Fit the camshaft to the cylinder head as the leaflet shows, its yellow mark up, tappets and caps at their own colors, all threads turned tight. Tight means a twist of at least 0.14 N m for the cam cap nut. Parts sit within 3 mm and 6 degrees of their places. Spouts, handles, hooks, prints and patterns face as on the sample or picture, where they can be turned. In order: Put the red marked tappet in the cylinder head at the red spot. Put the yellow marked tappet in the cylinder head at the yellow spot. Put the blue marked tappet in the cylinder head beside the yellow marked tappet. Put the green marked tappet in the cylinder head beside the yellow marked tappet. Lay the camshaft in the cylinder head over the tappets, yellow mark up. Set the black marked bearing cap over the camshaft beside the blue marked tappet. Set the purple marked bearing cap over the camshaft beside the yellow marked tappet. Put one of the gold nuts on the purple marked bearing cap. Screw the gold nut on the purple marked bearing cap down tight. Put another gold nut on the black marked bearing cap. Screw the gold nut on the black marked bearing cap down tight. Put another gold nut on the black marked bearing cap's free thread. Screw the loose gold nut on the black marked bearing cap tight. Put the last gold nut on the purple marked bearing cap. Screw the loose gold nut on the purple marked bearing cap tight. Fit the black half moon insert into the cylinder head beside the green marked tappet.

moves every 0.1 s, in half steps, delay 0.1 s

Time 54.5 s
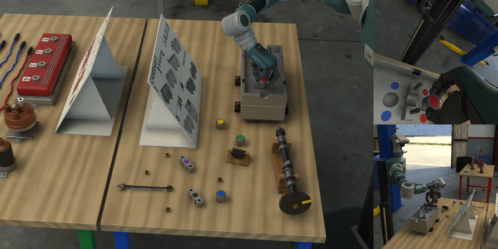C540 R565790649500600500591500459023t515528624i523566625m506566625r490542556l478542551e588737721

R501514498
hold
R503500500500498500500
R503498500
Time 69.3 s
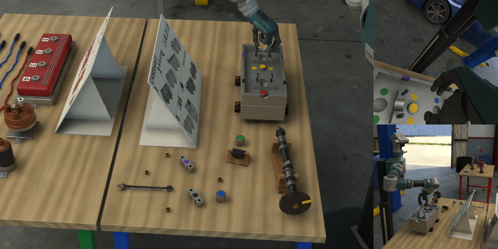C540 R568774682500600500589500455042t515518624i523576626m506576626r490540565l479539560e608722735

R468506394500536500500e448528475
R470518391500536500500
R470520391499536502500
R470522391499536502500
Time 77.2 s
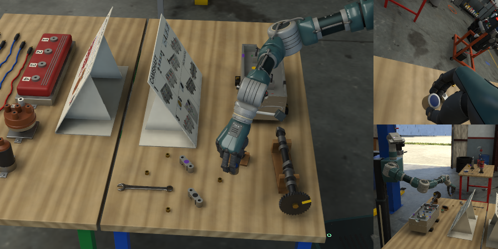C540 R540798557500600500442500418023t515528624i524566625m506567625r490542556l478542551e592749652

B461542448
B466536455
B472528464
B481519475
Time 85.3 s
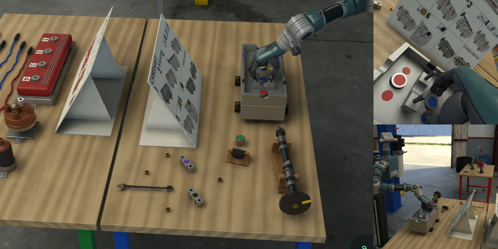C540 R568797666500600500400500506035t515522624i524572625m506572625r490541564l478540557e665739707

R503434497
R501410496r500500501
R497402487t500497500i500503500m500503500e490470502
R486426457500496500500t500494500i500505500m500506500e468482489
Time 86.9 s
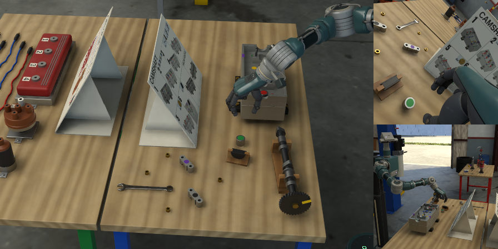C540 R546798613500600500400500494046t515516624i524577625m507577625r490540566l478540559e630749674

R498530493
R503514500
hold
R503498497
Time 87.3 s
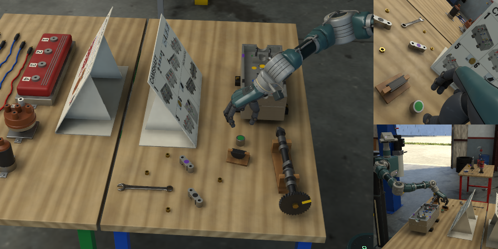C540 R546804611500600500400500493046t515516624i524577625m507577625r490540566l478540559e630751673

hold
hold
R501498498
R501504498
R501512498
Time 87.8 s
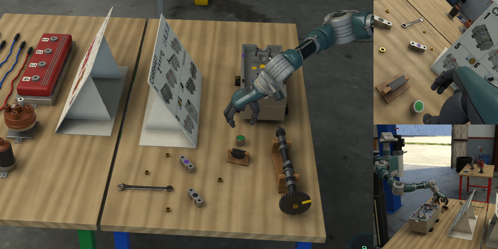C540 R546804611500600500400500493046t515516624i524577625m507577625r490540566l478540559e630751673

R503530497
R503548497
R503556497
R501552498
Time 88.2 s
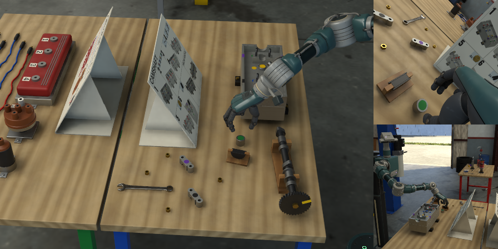C540 R546812611500600500400500493046t515516624i524577625m507577625r490540566l478540559e631755671

R503542497
R503530497
R501518498
hold
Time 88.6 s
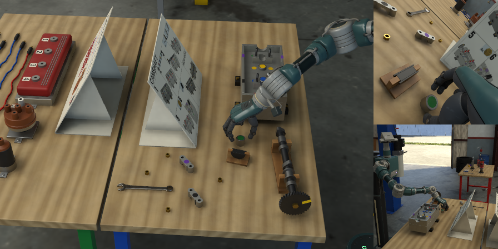C540 R546820611500600500400500493046t515516624i524577625m507577625r490540566l478540559e632758669

hold
R503498497t500503500i500497500m500497500
Rt500509500i500492500m500492500
Rt500512500i500488500m500488500
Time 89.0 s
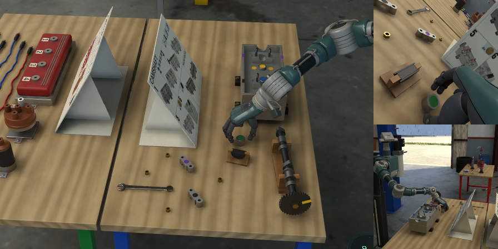C540 R546820611500600500400500493043t515517624i524576625m506576625r490540566l478540559e632758669

Rt500511500i500489500m500489500
Rt500504500i500494500m500495500
Rt500500499i500499500m500499500
Rt501507498i499496498m500497498r500500498l501500499
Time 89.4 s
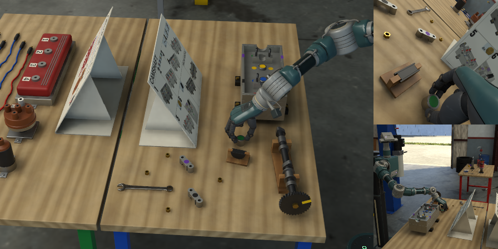C540 R546820611500600500400500493025t515525624i524566626m507566626r490540566l478540559e632758669

Rt501514496i499494497m499494497r500500497l501500497
Rt502516496i499493498m499493497
Rt501516496i499492498r500500497
Rr500500497l500500498
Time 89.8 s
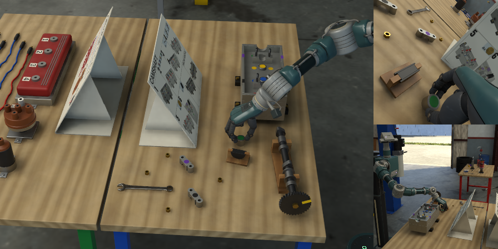C540 R546821611500600500400500493023t515527624i524565625m506565625r490540563l479540556e632759669

Rm500493498l500500498
Rr500500497l500501498
hold
R503488500r500501497l500501498e493488502
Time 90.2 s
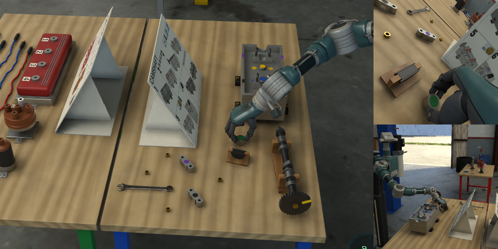C540 R546821611500600500400500493023t515527624i524565625m506565625r491540560l479540554e632759669

R503474500
R501450498
R503430497501500498500r499501499l500501498
R501404496
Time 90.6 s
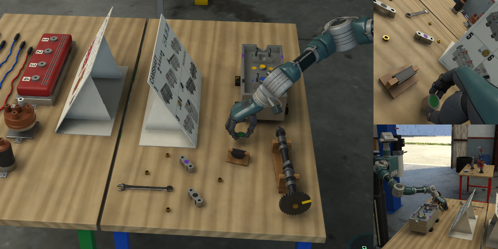C540 R546814611500600500400500493023t515527624i524565625m506565625r491541558l479541552e630754671

R503390497
R503382500r500501499e486448514
R504382501e486442514
R507386513
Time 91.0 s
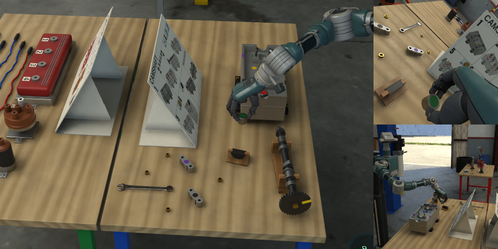C540 R546791611500600500400500493023t515527624i524565625m506565625r490542556l478542551e628744675

R512394536
R521420566
R529448591
R533476605500498500500
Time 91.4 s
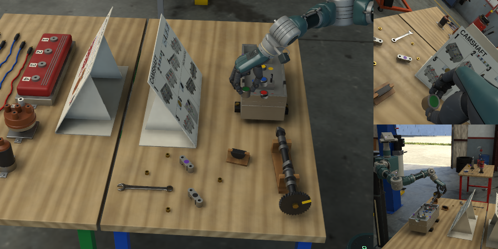C540 R549771621500600500400500493023t515527624i524565625m506565625r490542556l478542551e633736684

R535492609
R534498610e571488565
R532498609e570482560
R532498609500498500500
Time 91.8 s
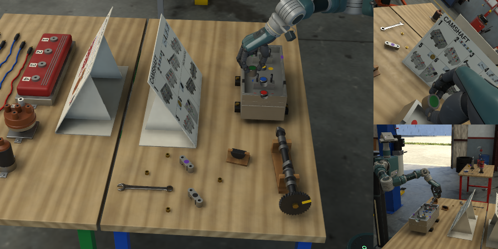C540 R555769645500600500400500492023t515527624i524565625m506565625r490542556l478542551e648734699

R534500610
R534498610498498499500
R534498610
R534498610501498498500
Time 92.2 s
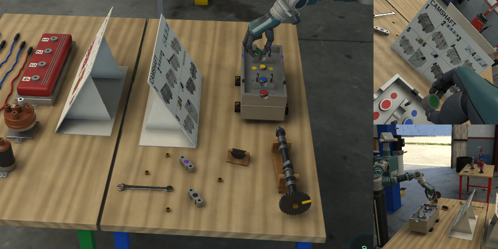C540 R562770669500600499400500491023t515527624i524565625m506565625r490542556l478542551e663731708

R535498609
R534506607
R532518606
R526548588500498500500
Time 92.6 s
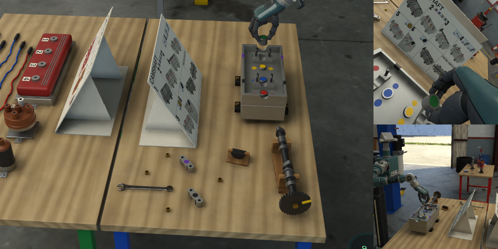C540 R569771693501600500401501490023t515527624i524565625m506565625r490542556l478542551e675729712

R519572565
R512582536
R506574512e501510498
R503554500502500501500
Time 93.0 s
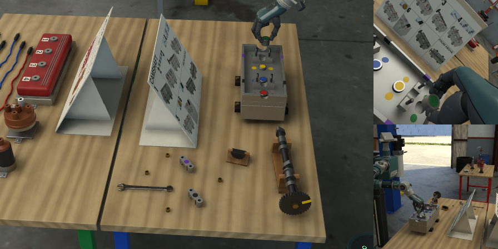C540 R572786705501600500401501489023t515527624i524565625m506565625r490542556l478542551e678731712

R503532497
R503514497
R503504497
hold
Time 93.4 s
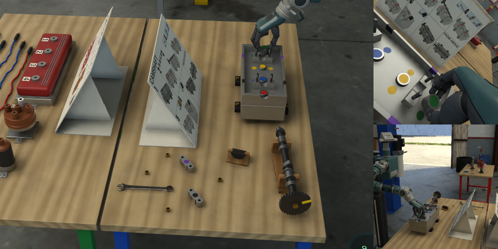C540 R572792705500600500401500489023t515527624i524565625m506565625r490542556l478542551e678731712

hold
R494504501490500490500
R488508506481500479500
R484510507482500478500
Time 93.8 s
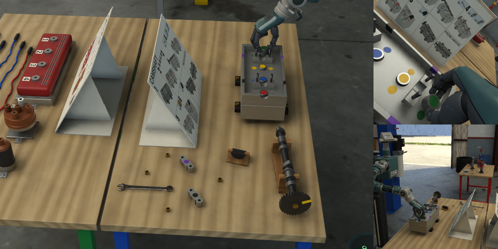C540 R571794706508599493401507489023t515527624i524565625m506565625r490542556l478542551e673733711

R488510508487500484500
R495508503494500492500
R499506502
R500502500
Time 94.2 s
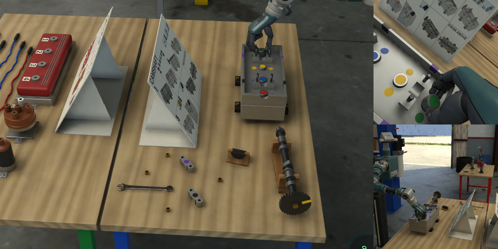C540 R569796707515598487402514488023t515527624i524565625m506565625r490542556l478542551e667736708

R500504500
R503504497506500508500
R508504494513500516500
R510504490518500520500
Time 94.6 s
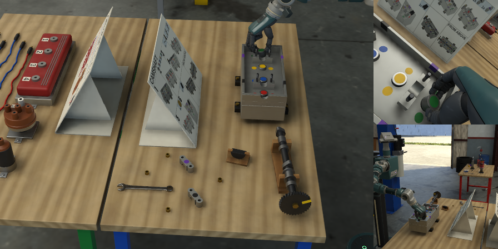C540 R569797707510599492401509488023t515527624i524565625m506565625r490542556l478542551e670735709

R512506489518500520500
R509508492511500514500
R505508494
R503508497
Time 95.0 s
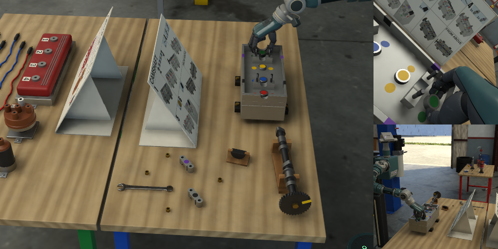C540 R570799706500600500401500489023t515527624i524565625m506565625r490542556l478542551e676734711

hold
R503498497
hold
Rt500512497i499494499m500495498r500501500
Rt500504499i500498499m500498499
R503496497t500499500i500501500m500501500r500499500
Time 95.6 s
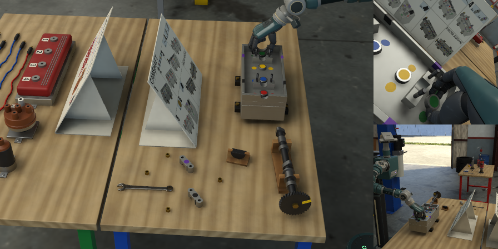C540 R570799706500600500401500489023t515527624i524565625m506565625r490543556l478542551e676734711

Rt500499500i500501500m500501500r500499500
Rt500498500i500502500m500502500
Rt500498500i500502500m500502500
Rt500496500i500504500m500503500
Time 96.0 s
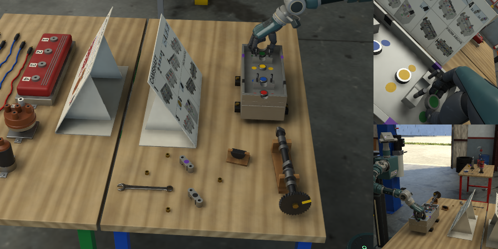C540 R570799706500600500401500489027t514525624i524567625m506567625r490542556l478542551e676734711

Rt501498500i500504500m500504500r500500502l500499501
Ri500504500r500500504l500498504
Rt501499500r500499503l500499503
Rm500501500r500499506l501499505
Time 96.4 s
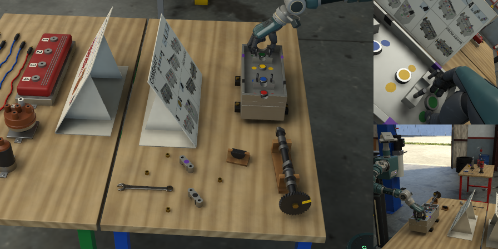C540 R570799706500600500401500489034t515522624i524571625m506571625r490542559l478540553e676734711

R503496497
R503490497r500499504l500500503
R501482498r500500502l500500502
R501470498r500500502l500500502
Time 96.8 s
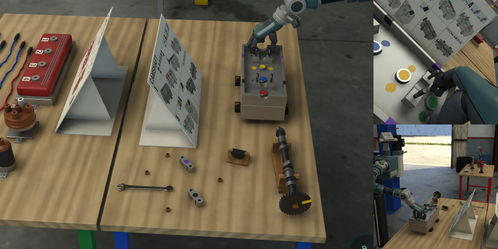C540 R570798706500600500401500489035t515521624i524572625m506572625r490540564l478540557e676734711

R503456497
R504450495
R503452497l500499501
R501464496
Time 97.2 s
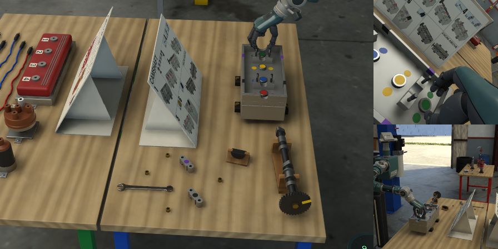C540 R570789706500600500401500489036t515521624i524572625m506572625r490540566l478540559e677731712

R503476497
R503488497
hold
hold
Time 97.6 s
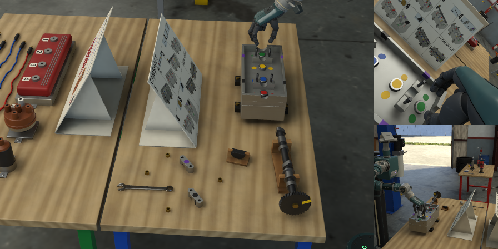C540 R570785706500600500401500489036t515521624i524572625m506572625r490540566l478539560e677731712

hold
Rt500496501i499505501m500496498
Rt500486502i497516502m499483487
Rt500476501i496523501m499474469
Rt500473499i493526498m500477460
Rt500479497i494518496m501489468
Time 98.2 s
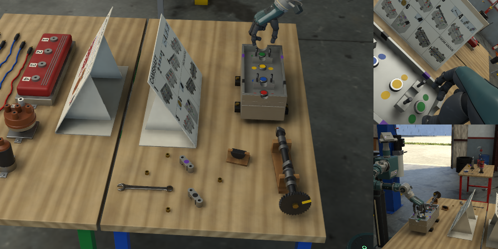C540 R570785706500600500401500489052t515504626i521592627m505549603r490540566l478539560e677731712

Rm501498481
Rm501500491
Rm500500495
hold
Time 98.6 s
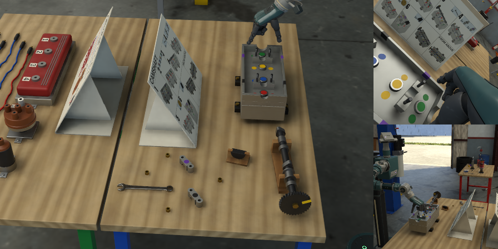C540 R570785706500600500401500489069t515488623i516601625m506544576r490540566l478539560e677731712

Rm500500499
hold
R501496498t500507501i499499500
R503488497t500513501i499493500
R502478494t500516501i500490500
R504474473500500503500t500514500
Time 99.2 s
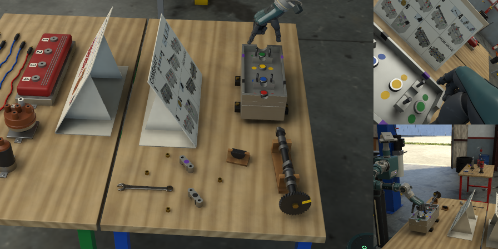C540 R570784706500600500401500489057t515497624i515595626m506544574r490540566l478539560e677730712

R506474445499502507500t500513500i500491499
R509482417500502510500t500514500i500489500
R511494395500502513500t500513500i500488500
R511500382499502514500t500510500i500488500e500498500
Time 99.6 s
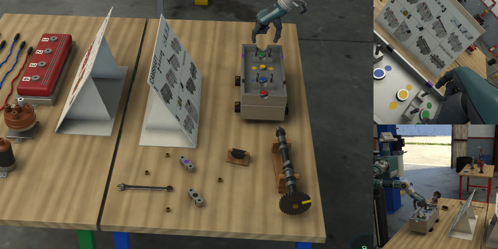C540 R571780694495600500401495490034t515514624i515583625m506544574r490540566l478539560e679730713

R509500381499502514500t500501500i500497500
R509498381500502516500t500497500i500499500
R510502380499502514500t500501500i500497500
R510500380497502516500t500505499i500492499m500500499l501500499
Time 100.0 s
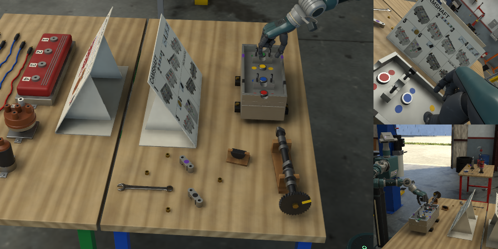C540 R572780669484599500402484491027t515518624i515576626m506544574r490540566l478539560e676732712

R509500381497502516500t500501500i500498500m500500499l501500500
R509500381500502516500t500502500i500498500
R509502381500502516500t500507499i500493499m500500499r500500499l500501499
R509500381499502514500t500501500i500499500m500500501r499500500l500501500e441550462
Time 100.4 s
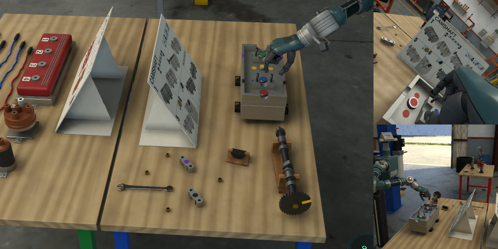C540 R574780644473596499404473493022t515521624i515572625m506544573r490540566l479539560e666742706

R511500382499502514500i500502500e435550453
R508500383500502516500r500500501l500500501
R509502381500502516500
R509502381500502516500
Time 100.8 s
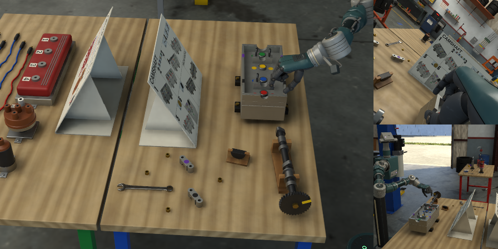C540 R575780619462593499408462495021t515522624i516572625m506544574r490540566l479540560e652754694

R511500382500502516500e440554415
R511500382499502514500e442546409
R508502383499502514500e447542403
R509504381500500516500e455542397
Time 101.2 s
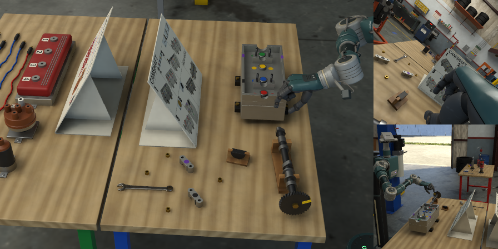C540 R576780595453588499412453497021t515522624i516572625m506544574r490540566l479539560e639765674

R510504384500502516500e464536396
R510524392499502514500e479534403
R507548405500502513500e495536418
R505566440501500508500e508534449
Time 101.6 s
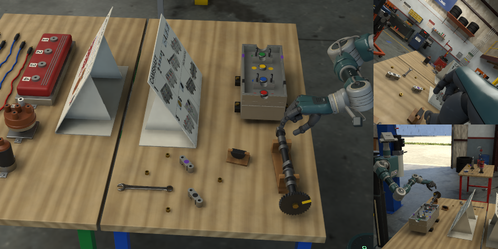C540 R578783571444583499417444499021t515522624i516572625m506544574r490540566l479539560e634773653

R503570471499500504500e516526480
R504556493e515518497
R504536498
R501518498
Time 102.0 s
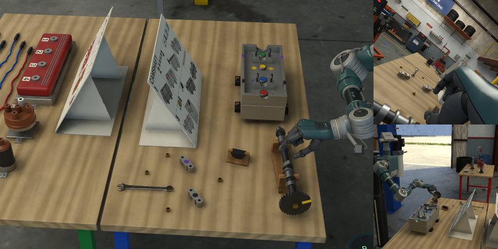C540 R578796565441581499419441499021t515522624i516572625m506544574r490540566l479539560e637777650

hold
hold
hold
R506506499
R511514499
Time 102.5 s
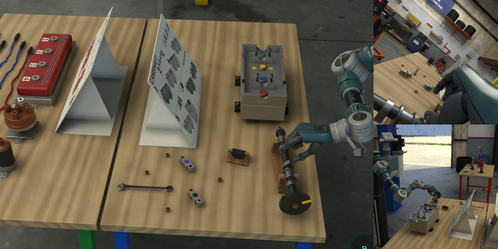C540 R578797566441581499419441499021t515522624i516572625m506544574r490540566l479539560e638778650

R520528498
R523540498500498500500
R517546498
R507544498e508508499
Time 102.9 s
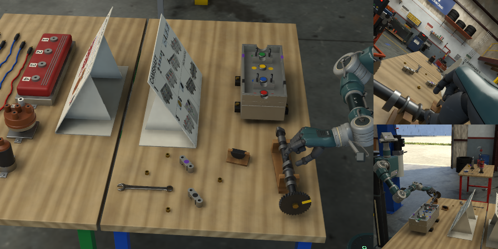C540 R581804565441581499419441498021t515522624i516572625m506544574r490540566l479539560e641781651

R495536496e503502497
R487528497e500500497
R488520498
R491514498
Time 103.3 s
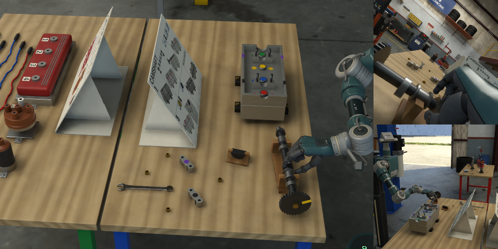C540 R580811565441581499419441498021t515522624i516572625m506544574r490540566l479539560e641781650

R497508497
hold
hold
Rt500502500i500498500
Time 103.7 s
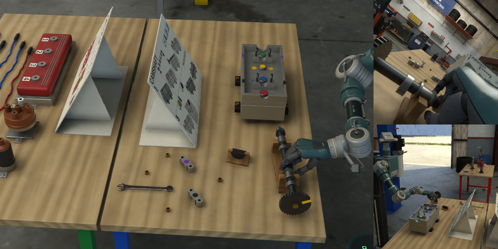C540 R579813565441581499419441498021t515522624i516572625m506544574r490540566l479539560e642781650

Rt500508500i500493500
Rt500511500i500489500
Rt500511500i500489500
Rt500505500i500494500
Rt501509497i502489496m500500498r500500498l500500499
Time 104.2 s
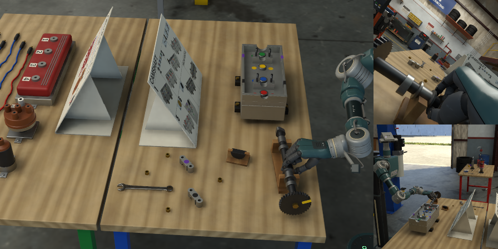C540 R579813565441581498419441498008t515531625i515564626m506544574r490540566l479539560e642781650

Rt502522491i504477490m500500497r500500497l500500497
R501500498t504531486i506469484m500500497l501500497
Rm500500497r500500497
Rt504532486i506469485m500500497r500500497l501501498
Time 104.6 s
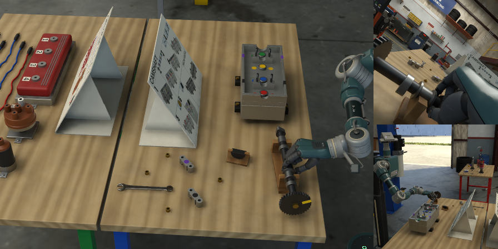C540 R579813565441581499419441498005t515532624i515562625m506544571r490540563l479539557e642781650

Rm500500497l500500498
Rm500500497r500500497l500500498
Rm500500497l500500498
Rm500500497r500500497l500501498
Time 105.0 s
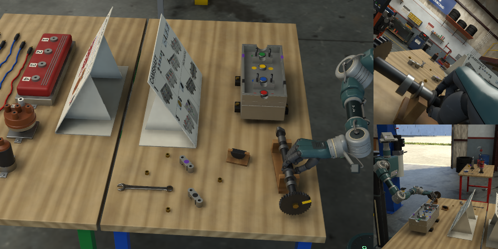C540 R579813565441581499419441498005t515532624i515562625m506544567r490540560l479540554e642781650

R501498498500500497500
R501496498501500493500m500500497r500501498l500501498
R500494497501500486500
R500494497501500480500
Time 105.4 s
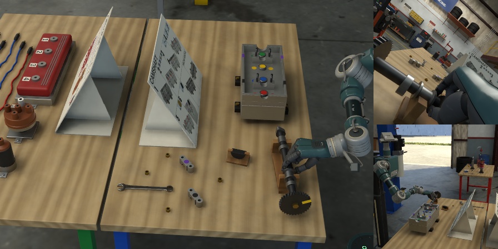C540 R579813565446584499416446498005t515532624i515562625m507544564r490541557l478541552e641781650

R498492499502500473500m500501499r499501499l500501499
R498492499502500468500
R497492497501500467500e478480492
R497492497499500466500t504533485r500501499
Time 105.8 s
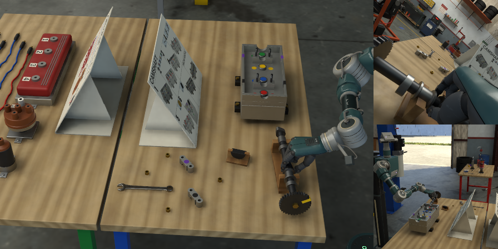C540 R578813565465594499406465498006t515532624i516561625m507545563r490542557l478542551e638778649

R497492497501500464500
R497492497502500466500
R497492497502500466500
R496494499499502466500
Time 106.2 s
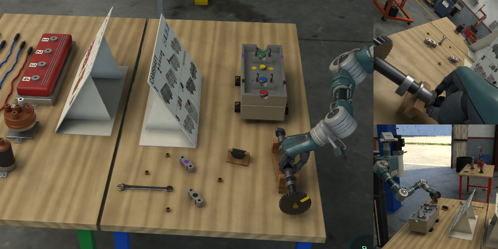C540 R578813565491600500400491497006t515532624i516561625m507545563r490542556l478542551e634775646

R496494499499502466500
R496494499502500466500
R496494499502500466500e476476478
R496494499501500467500
